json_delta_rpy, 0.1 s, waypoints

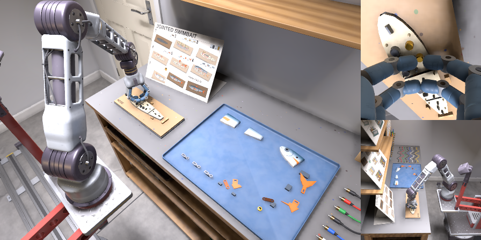R 735 210 37, -6 -18 -98, 93 -38 1, 6, tips 18 -11 131, 18 11 131, -18 7 130, -18 -8 130. Base. Camera 290 -616 806, 44 54 -72, 70 -71 -9

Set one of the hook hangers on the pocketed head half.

{"arm": {"position": {"x": -1.0, "y": -1.0, "z": 15.0}, "rotation": {"roll": 0.0, "pitch": 0.5, "yaw": 0.0}, "grip": 0.12, "thumb": {"thumb_x": 0.0, "thumb_y": -6.0, "thumb_z": 0.0}, "index": {"index_x": 0.0, "index_y": 6.0, "index_z": 0.0}, "middle": {"middle_x": 0.0, "middle_y": 8.0, "middle_z": 1.0}, "ring": {"ring_x": 0.0, "ring_y": -7.0, "ring_z": 1.0}}}
